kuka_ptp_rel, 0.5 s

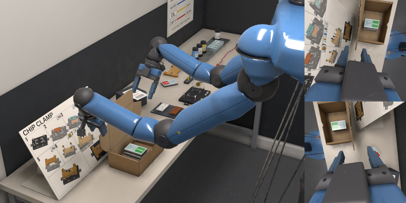R joints 8 42 67 29 -102 -91, 686 -191 218, 13 47 -87, 99 -1 14, 72. L joints 4 42 66 29 -101 -89, 689 147 217, 12 -47 -88, -99 1 -14, 40. Torso joints 830. Base. Camera -197 1350 1160, 42 -77 -48, -88 -47 -1

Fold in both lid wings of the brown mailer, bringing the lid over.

R: PTP_REL {A1 -1.44, A2 2.61, A3 -8.78, A4 -0.80, A5 1.79, A6 0.43}
R: GRIP(32.4)
L: PTP_REL {A1 -1.18, A2 3.14, A3 -9.81, A4 -0.46, A5 1.92, A6 0.16}
L: GRIP(31.3)
